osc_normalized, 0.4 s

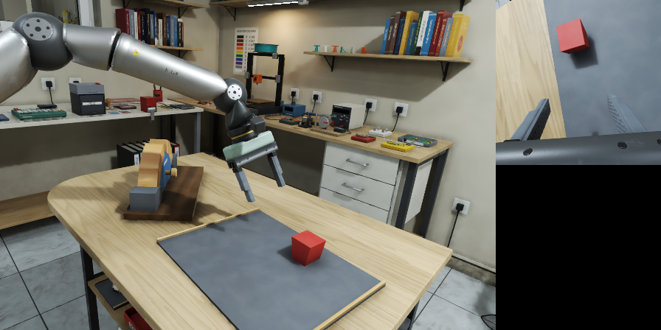R 687 -263 124, 16 -42 -89, -94 20 -27, 75. Base. Camera 162 -710 406, 68 66 -32, 71 -70 6

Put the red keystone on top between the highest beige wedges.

[0.028, -0.497, -0.195, -0.168, 0.337, 0.070, -0.37, 0.000, 0.000, 0.000]
